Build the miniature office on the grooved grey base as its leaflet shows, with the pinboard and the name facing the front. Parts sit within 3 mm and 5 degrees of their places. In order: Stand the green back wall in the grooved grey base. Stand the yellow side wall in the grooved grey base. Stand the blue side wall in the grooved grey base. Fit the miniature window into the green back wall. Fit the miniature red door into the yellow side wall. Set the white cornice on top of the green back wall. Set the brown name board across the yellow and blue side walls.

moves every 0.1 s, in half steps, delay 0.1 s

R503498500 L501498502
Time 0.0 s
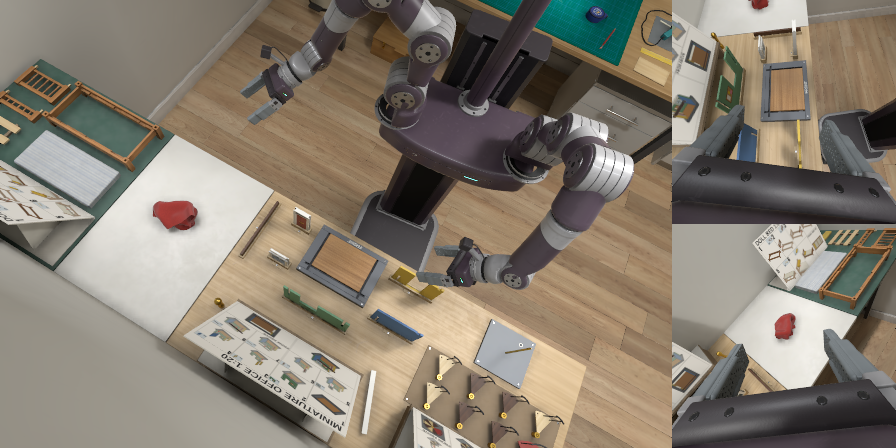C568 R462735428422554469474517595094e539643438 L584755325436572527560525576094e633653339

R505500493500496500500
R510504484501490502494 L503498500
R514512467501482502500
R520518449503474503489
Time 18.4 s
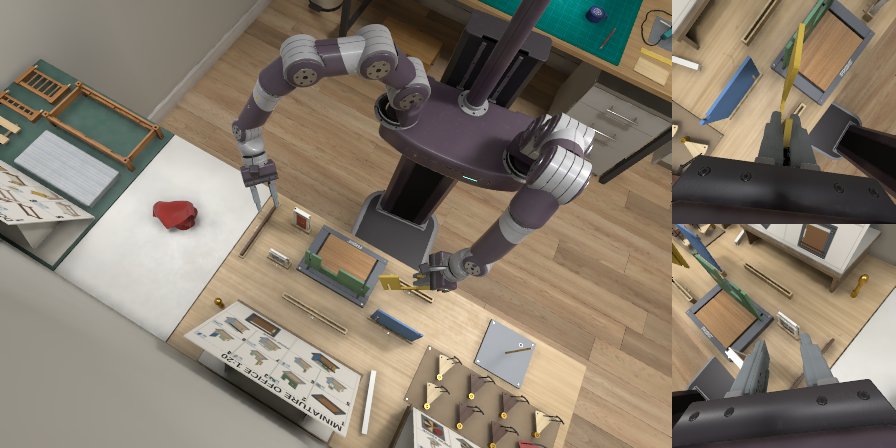C568 R476780373522571433406498467040e500680419 L580775319463593499503503600010e618658342

L462460501489468502500
L464464507491466505500
L467468510492466507500
L469470513491468508500
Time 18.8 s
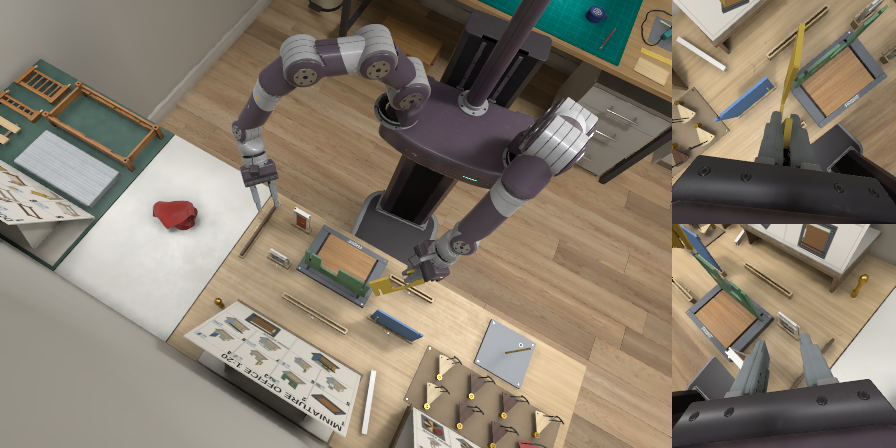C568 R476780373522571433406499467040e500680419 L571766319464591481477511597010e615652353

L470472518492468509500
L475480524495468512500
L479488528496468511500
L485496531496466511500
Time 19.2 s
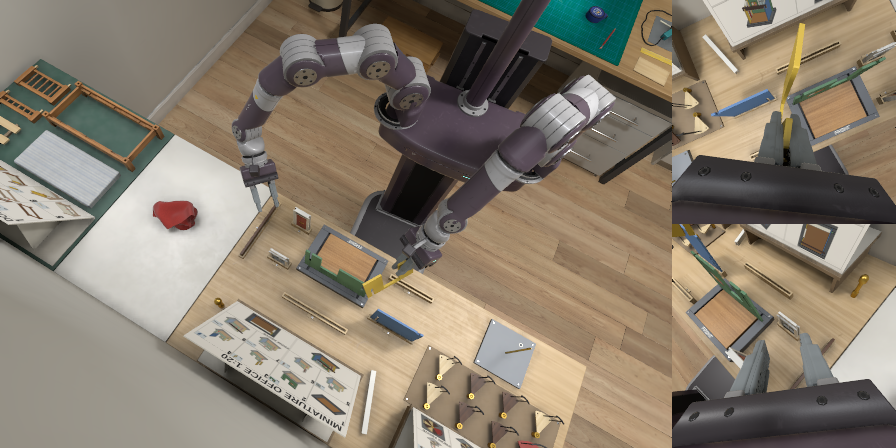C568 R476780373522571433406499467040e500680419 L564760323464587467453513587010e619655367

R503498500 L489502533498466513500
L489502533497468515500
L490504535497470515500
L494508536497470515500e505524527
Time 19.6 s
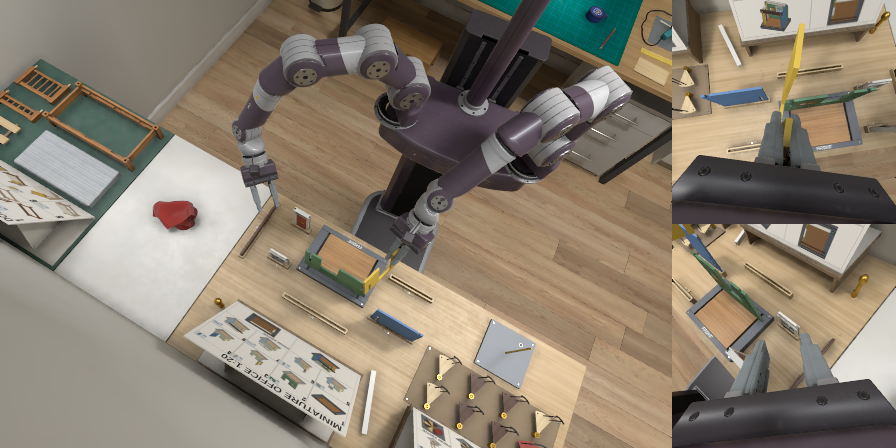C568 R476780373522571433406499467040e500680419 L560760330465583456431509571010e625665378

L497512537497472515500e490512519
L500518531498476513500e485510513
L502524524498482510500e484514509
L505520515500488506500e485512505
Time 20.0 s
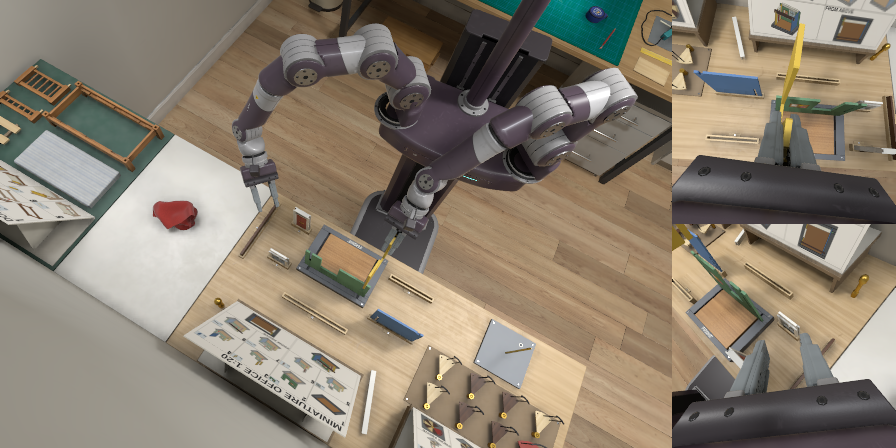C568 R476780373522571433406498467040e500680419 L559764338467578447416501554010e624670383

L505514506e490508501
L504508502
hold
hold
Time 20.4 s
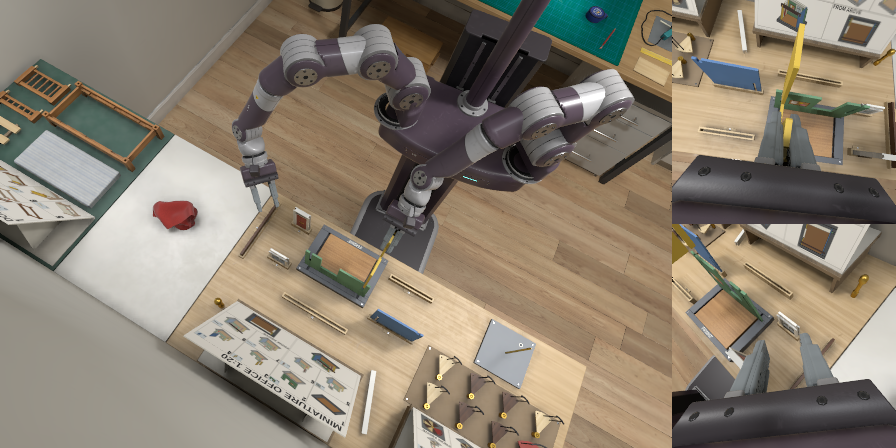C568 R476780373522571433406498467040e500680419 L559767339468578446414500550010e623671383

hold
L503502500498498501500
L503506500
L501512502501500502500
L501520502501500502500
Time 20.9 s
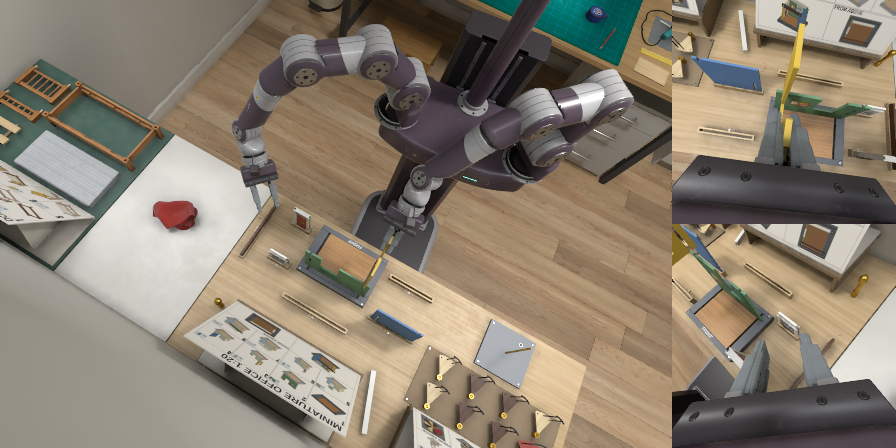C568 R476780373522571433406498467040e500680419 L559768339468577445413500550010e622672384

L503528500
L503534500
L503542500
L503546500
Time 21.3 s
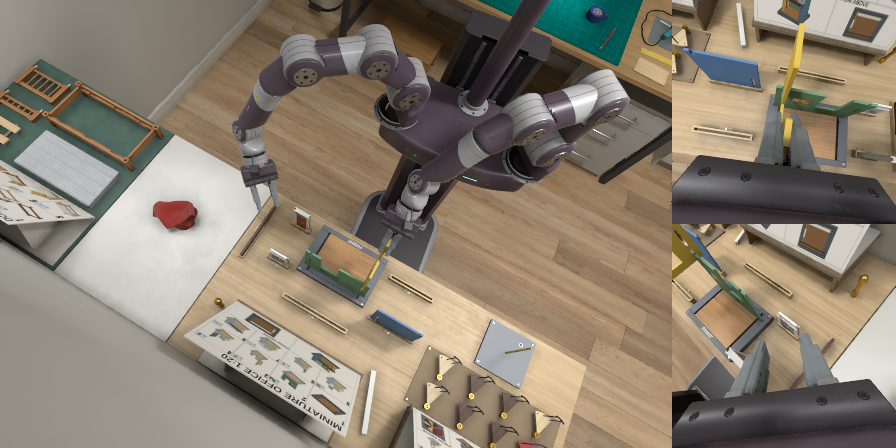C568 R476780373522571433406498467040e500680419 L558774339468577445413499550010e619676383

L504544502
L504540502
L504538502e475522492
L504536502e472520492
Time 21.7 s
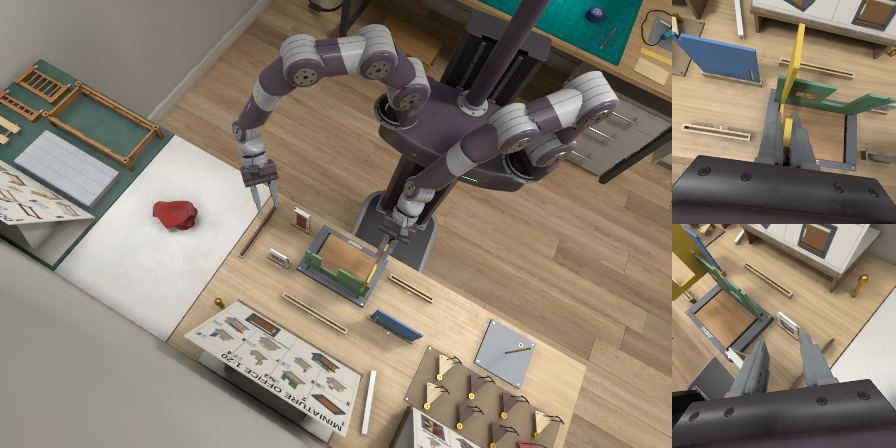C568 R476780373522571433406498467040e500680419 L558784339468577445413499550010e614682381

Re497502500 L501536502e479526494
Re496502498 L501538502e480530496
Re496500498 L504538502e479528494
Re496500498 L504536502e480528496
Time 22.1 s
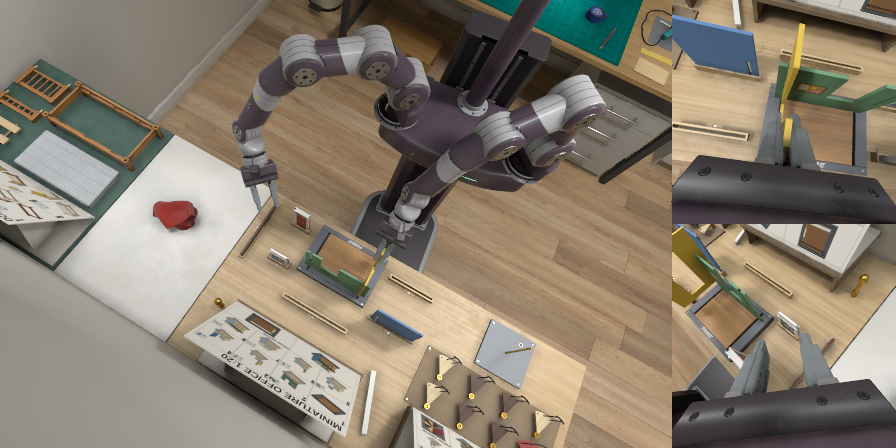C568 R476780373522571433406498467040e500680419 L558795339468577445413499550010e608690379

L504528502e482520494
L504516502
L504506502
hold
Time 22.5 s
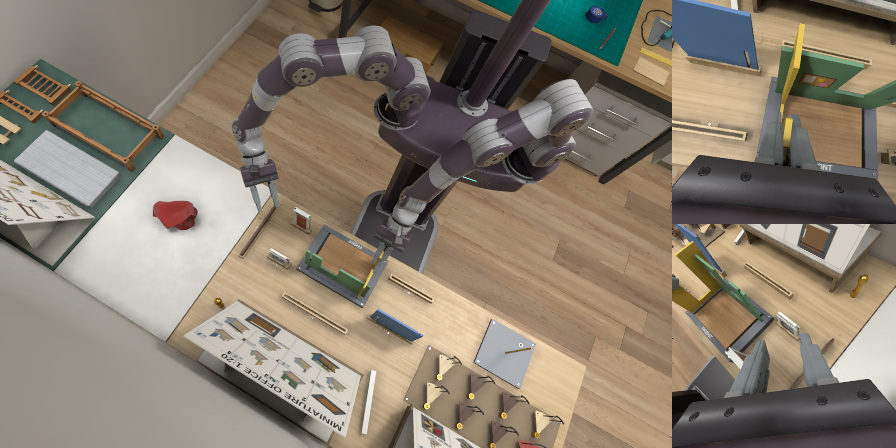C568 R476780373522571433406498467040e499680419 L558800339468577445413499550010e605693379

hold
L501500502
L500504500
L501508502e489504496
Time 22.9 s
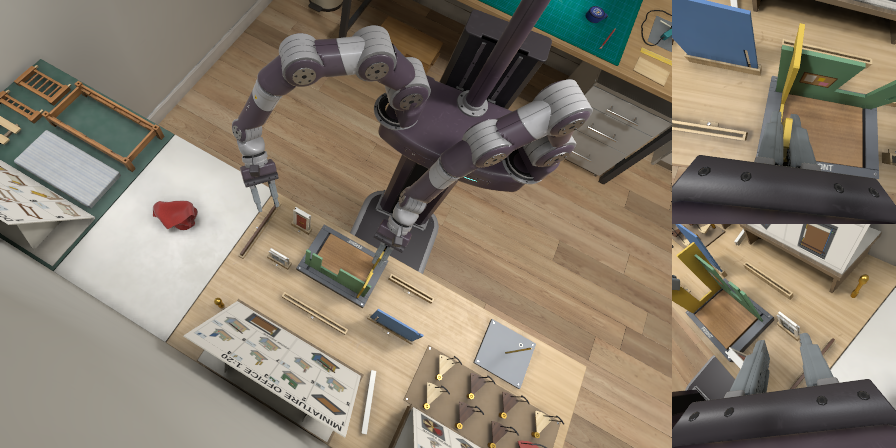C568 R476780373522571433406498467040e499680419 L558800339468577445413499550010e605693379

L501508502e485506497
L503508500
L503508500
L503510500
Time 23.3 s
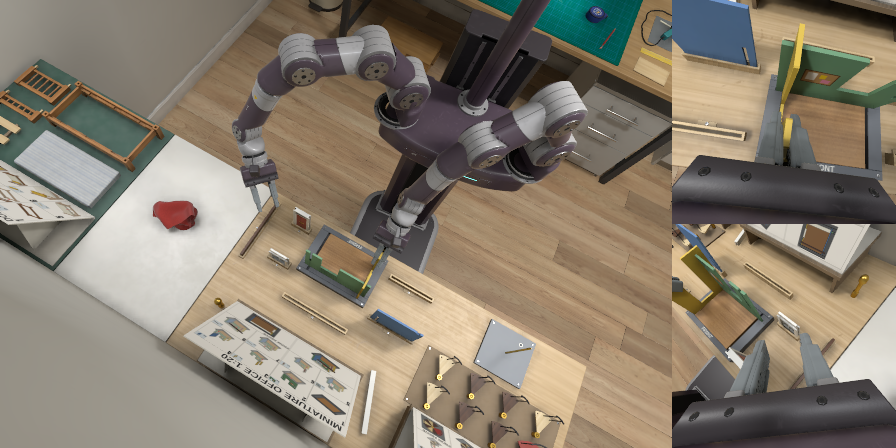C568 R476780373522571433406498467040e499680419 L558803339468577445413500550010e603694378

L501508502
L501506502
L504506502
L504504502
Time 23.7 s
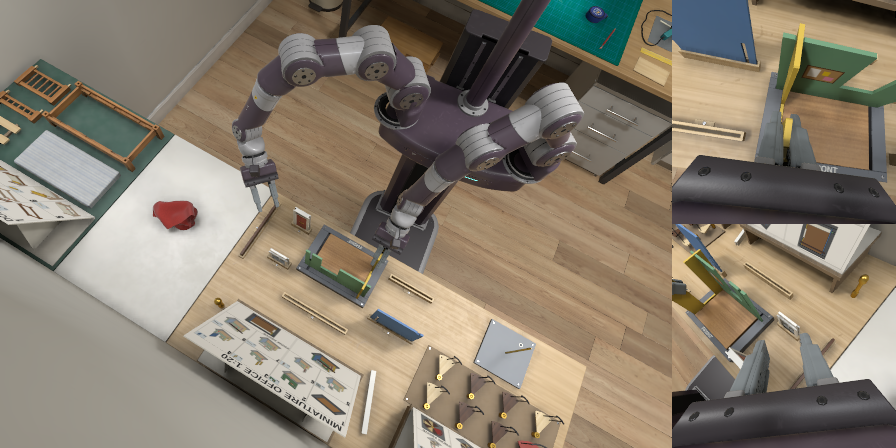C568 R476780373522571433406498467040e499679419 L558805338468577445413500550010e603697378

hold
L503498500
hold
hold
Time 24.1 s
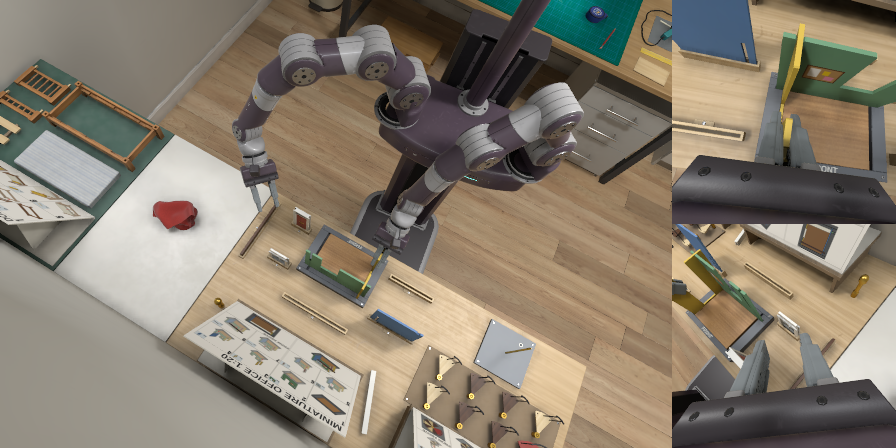C568 R476780373522571433406498467040e499680419 L558805338468577445413499550010e603697378

hold
hold
hold
L501498502500500500514
hold
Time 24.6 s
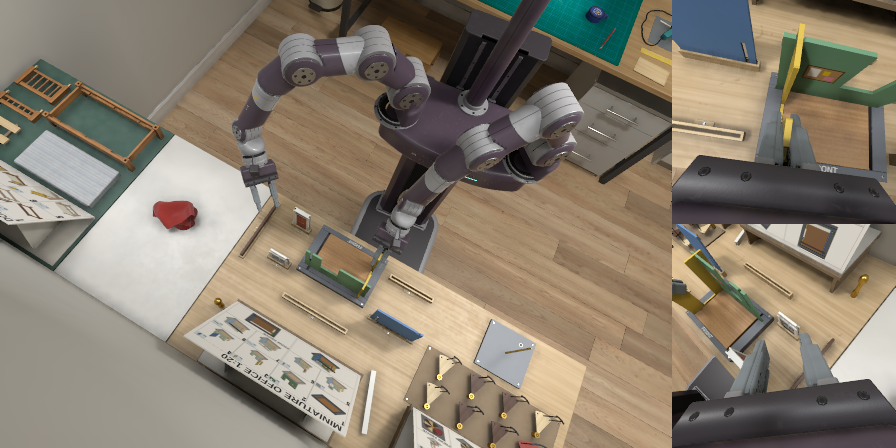C568 R476780373522571433406498467040e499679419 L558805338468577445413499550011e603697378

hold
hold
L504498502500502500506
hold
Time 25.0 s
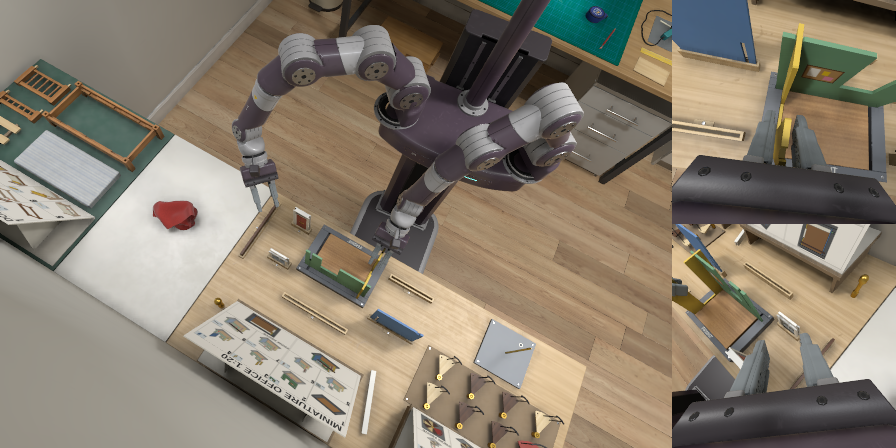C568 R476780373522571433406498467040e499680419 L558805339468577445413499550030e603697378

hold
hold
L503490500
L503478500498498501504
L503464500
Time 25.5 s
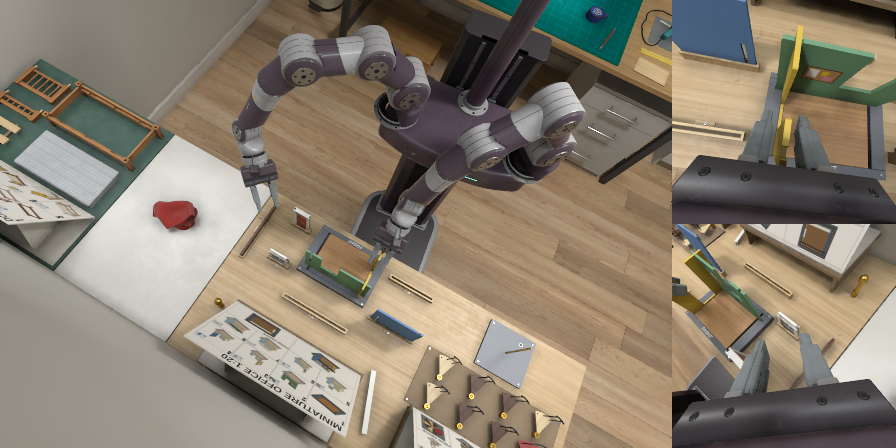C568 R476780373522571433406499467040e499680419 L558803339468577446414499550034e603696378

L502452499500500500504
L502442499
L502436499
L500436500500498500500
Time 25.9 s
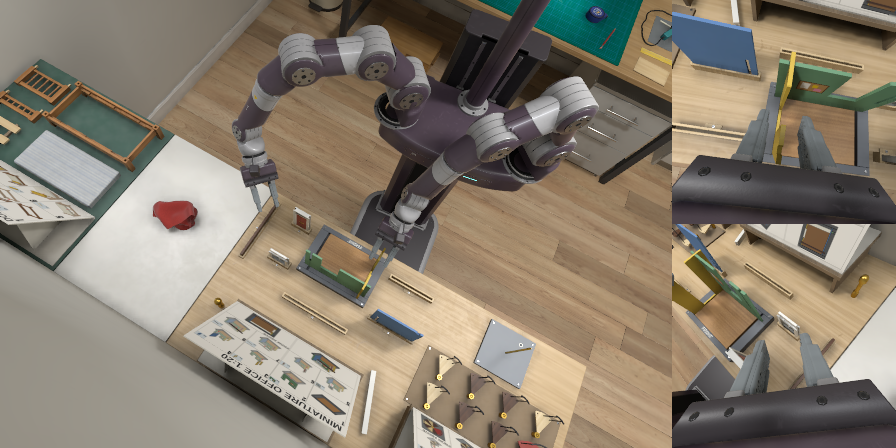C568 R476780373522571433406499467040e499680419 L558790338467577445414499550038e607684379

L500440500
L503454500
L503468500500500500503
L502484499
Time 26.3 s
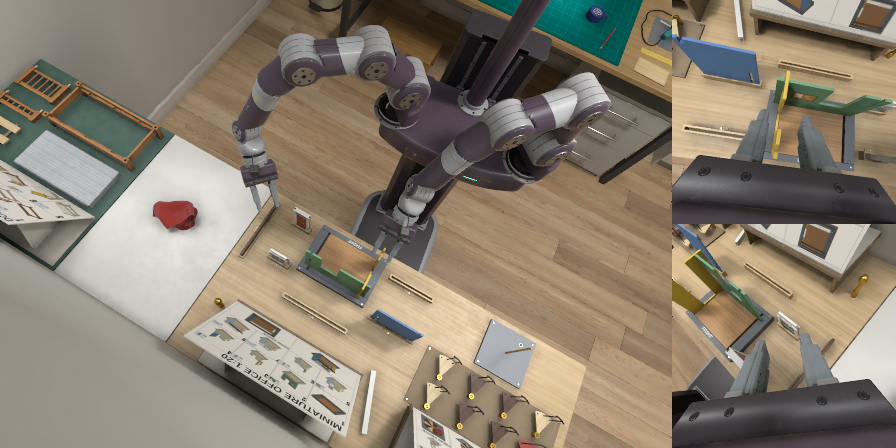C568 R476780373522571433406499467040e499680419 L558781338468577445413499550040e609676379

L503494500
hold
hold
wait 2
B503497496
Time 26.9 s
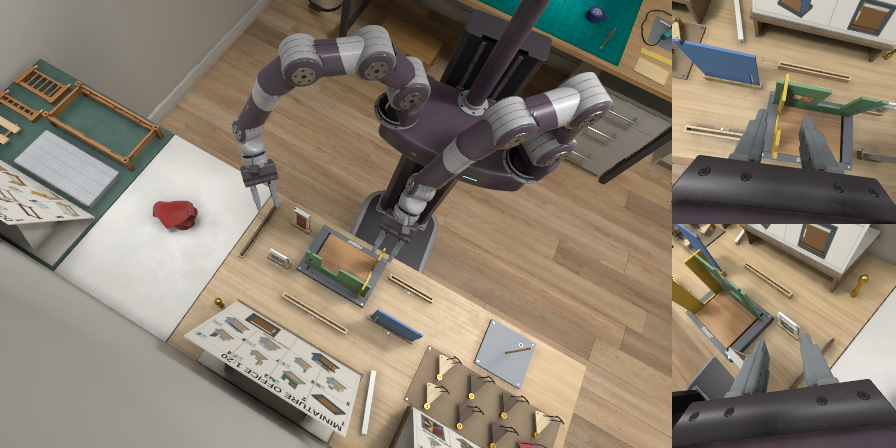C568 R476780373522571433406498467040e499680419 L558780338468577445413499550041e609675379

B512488486
B522477474
B527471468
L487504495 B525472469
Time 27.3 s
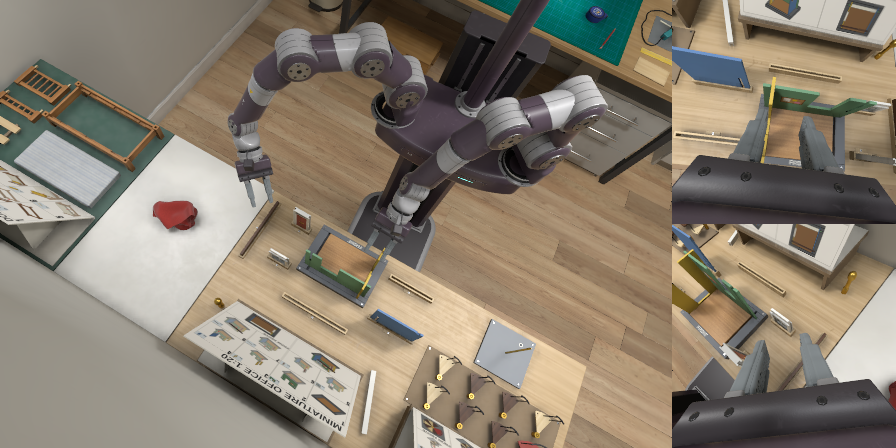C568 R465779378518571432404498473040e488680423 L546779339464577447416498555041e595675376

B518480478
hold
hold
hold
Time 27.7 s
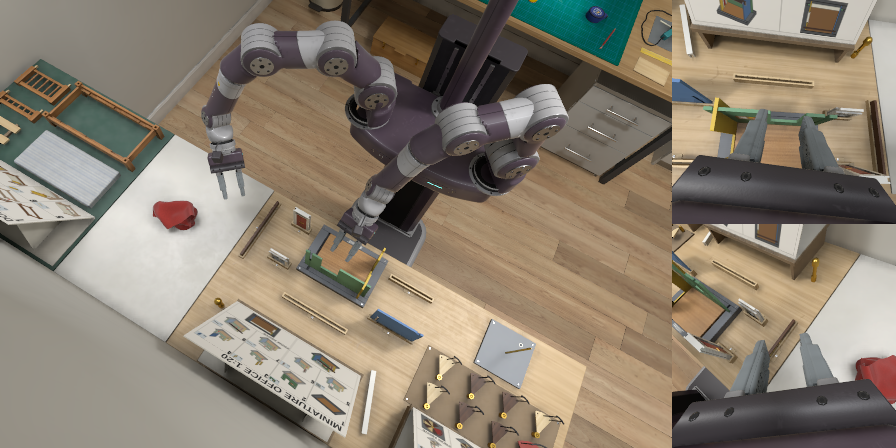C568 R451781383515571431403499478040e481679426 L529781339463578449419500559041e587675375

hold
hold
hold
hold
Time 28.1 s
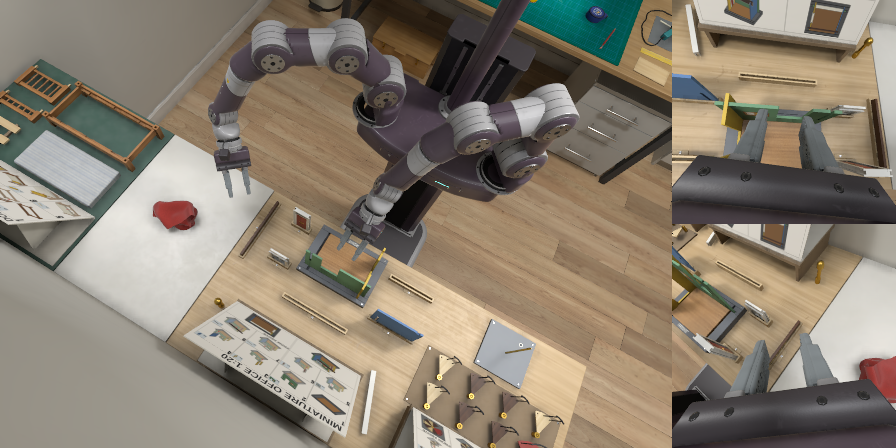C568 R454779383515571431403498477040e481680426 L532780339462577449419499559041e587675375

hold
hold
hold
L500500494501504496500
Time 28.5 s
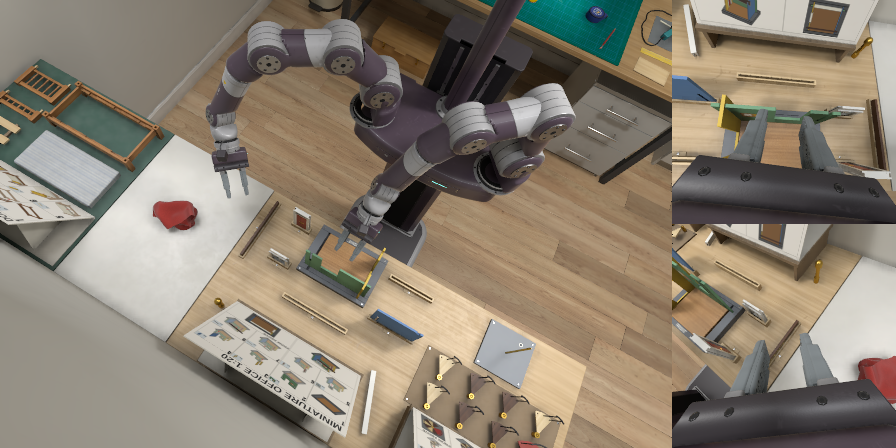C568 R453779383515571431403498477040e481679426 L532780339462577449419499559041e587675375

L498504484503510491500
L499506472504516487500
L502508463505522486500
L504508457507528484500
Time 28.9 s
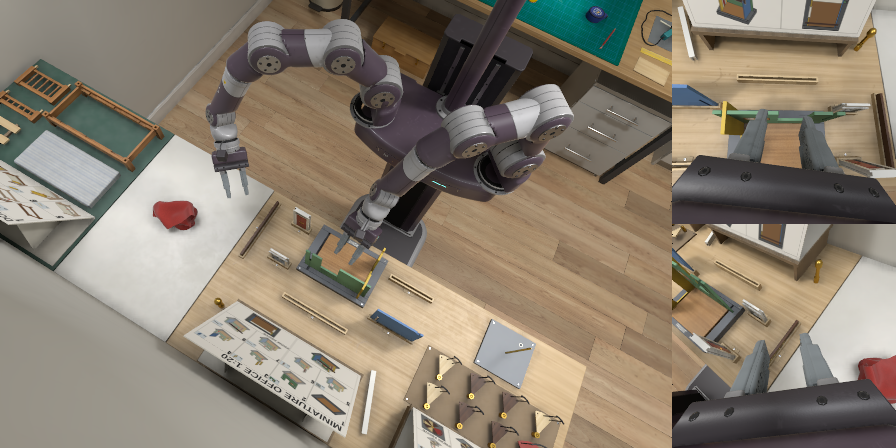C568 R453780383515571431403499477040e481680426 L531781336463580453424503564041e586674371

L507506455507530481500
L511506453508530483500
L513508452508532486500
L518508451507532487500
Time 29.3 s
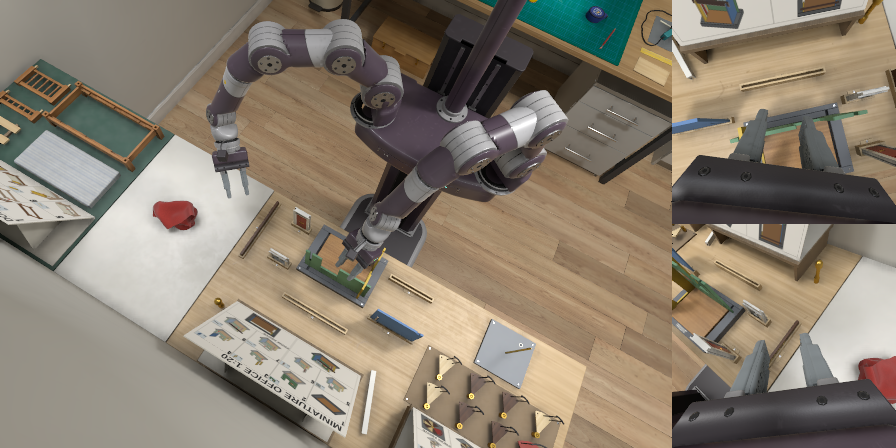C568 R453780383515571431403498478040e481679426 L532783325466587466441508580041e584673360

L524508451507532490500
L530508454508534491500
L534510455508534494500
L537508455507534496500
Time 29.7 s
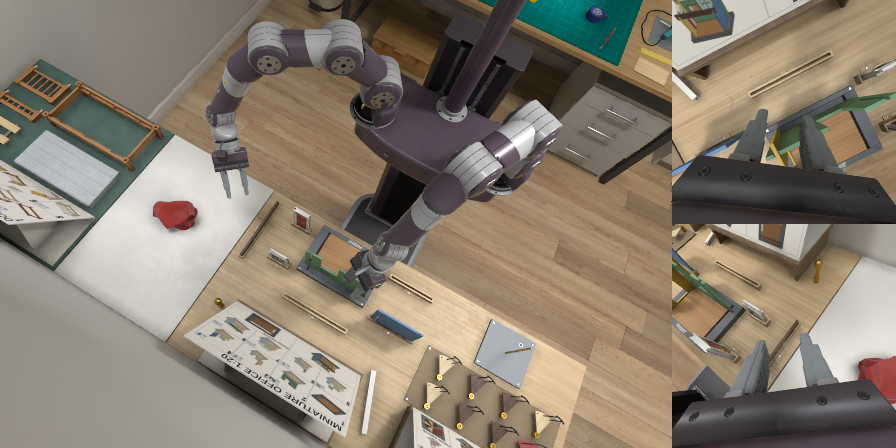C568 R453780383515571431403498477040e481679426 L536785314467592480464507593041e586674348

L541506456508534497500
L544506456508534500500
L550506459507534501500
L553504462506534505500
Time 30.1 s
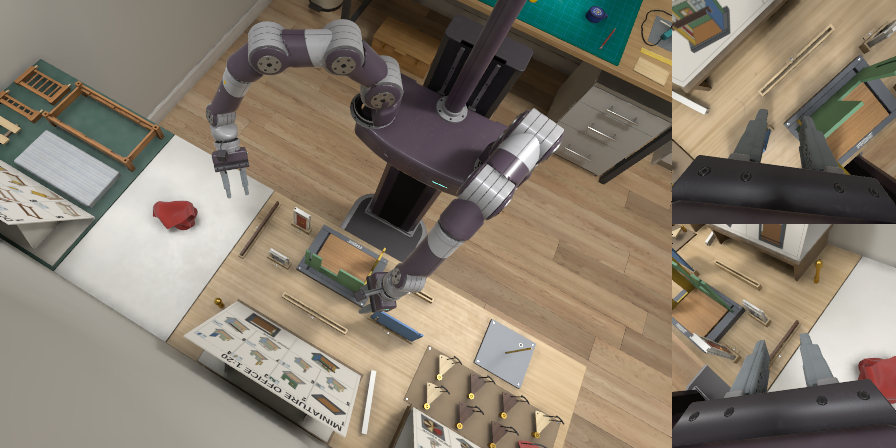C568 R453780383515571431403498477040e481680426 L545787304465594495491502600041e593678338

L557502466506534508500
L561500467506534508500
L564498470506532511500
L566498474503532514500
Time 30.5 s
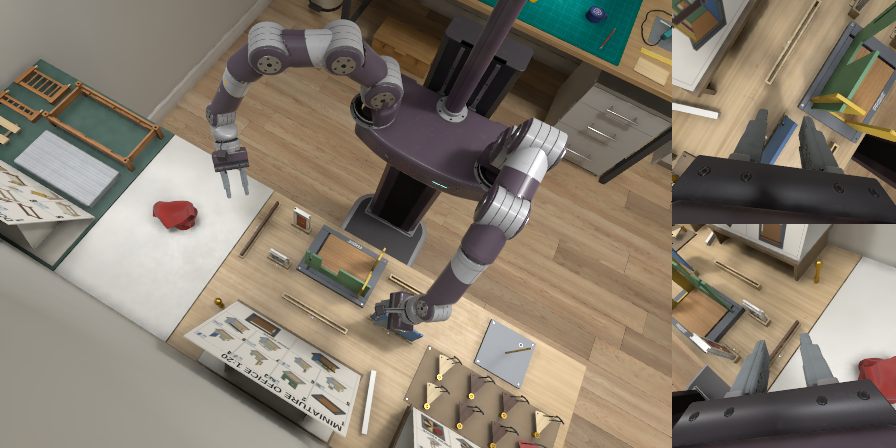C568 R453780383515571431403498477040e481680426 L557788296461592509518498598041e602682330

L567500478502532516500
L567502484505530515500
L563504488505526515500
Re501500501 L548504493502518513500e530516471
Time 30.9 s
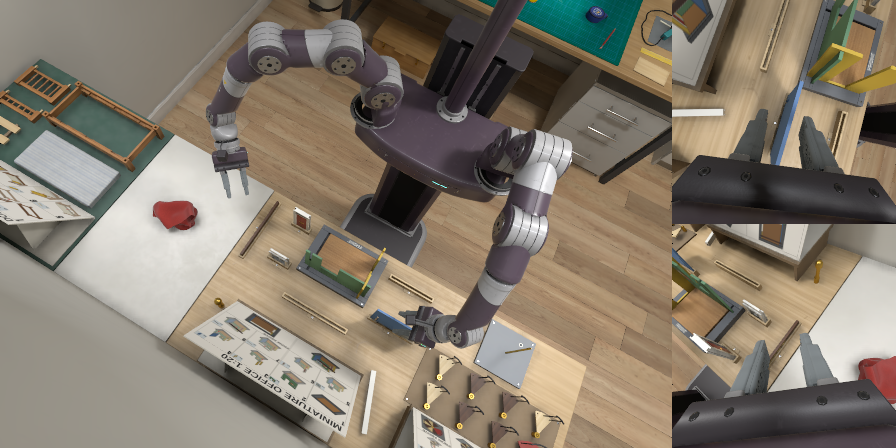C568 R453780383515571431403498477040e481680426 L572788291455586522541498591041e612688322

Re503502500 L532504498500512508500e518506475
L517502500e510506487
Le501504499
L500498503500500500500
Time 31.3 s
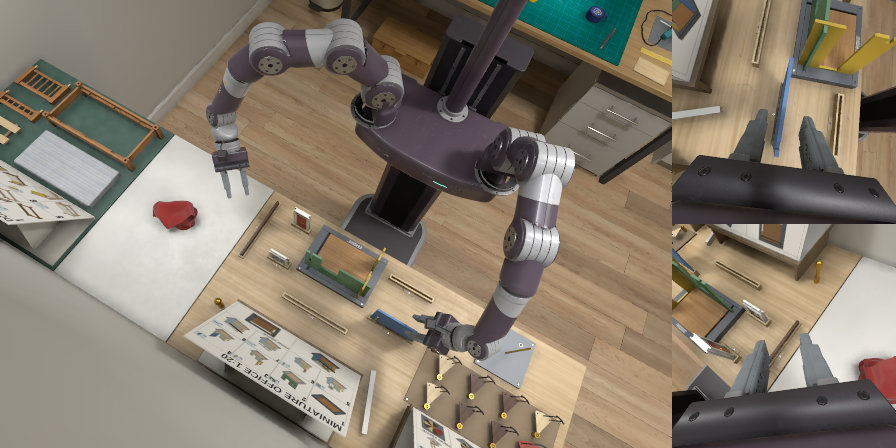C568 R453780383515571432403498477040e482680426 L579789289451583528550501586041e618690318

hold
L501500501
L497508503
Re501500501 L490518507500500500490e488510492
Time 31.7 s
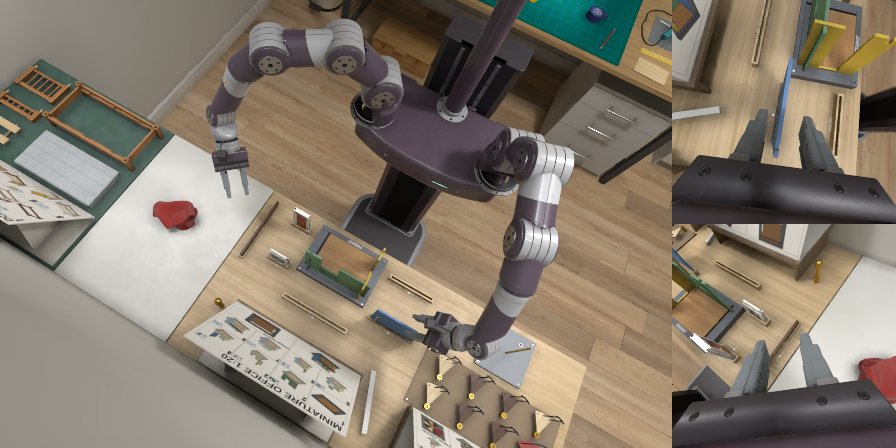C568 R453780383515571431403498477040e482680426 L579789290451583528550501586041e617690318

L479530513e481518491
L474542516500500500493
L475542518
L479536513
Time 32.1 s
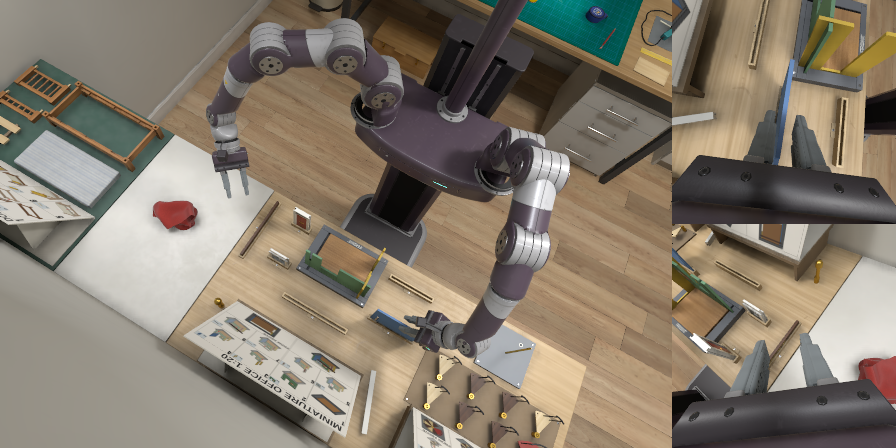C568 R453780383515571432403498477040e482680426 L575796292452583528551500586023e614694317

L486524512
L495512506
L499504501
L501500501500500500497
